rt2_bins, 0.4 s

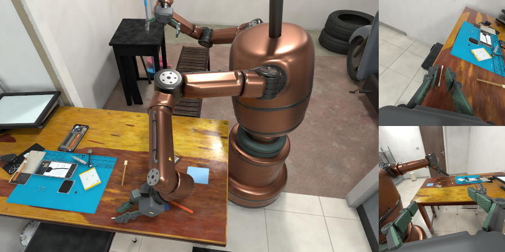R 604 -125 291, -12 96 -27, 98 15 13, 138. L 592 711 41, 75 15 -65, 19 -98 0, 24. Camera 317 1023 842, 9 -68 -72, -99 -13 0

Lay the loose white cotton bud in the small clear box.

0 128 128 128 128 128 128 0 128 127 126 128 128 128 231
